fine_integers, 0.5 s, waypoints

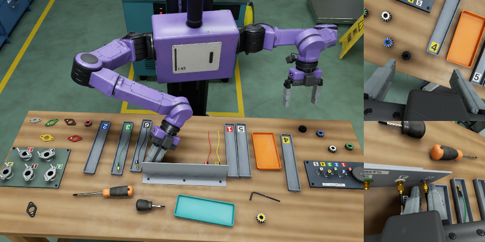R 534 -215 38, 56 -55 -62, -12 -80 59, 15. L 419 332 154, 37 0 -93, 0 -100 0, 94. Base. Camera 1093 -171 950, -62 7 -78, 12 99 0
53377,-21540,3780,23700,948,7784,1524,41901,33156,15366,30829,12,5974,9400,0,0,0

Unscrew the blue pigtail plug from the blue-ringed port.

53382,-21830,3959,34227,-7442,13589,1466,41892,33077,15357,30800,-87,5902,9400,0,-1,7
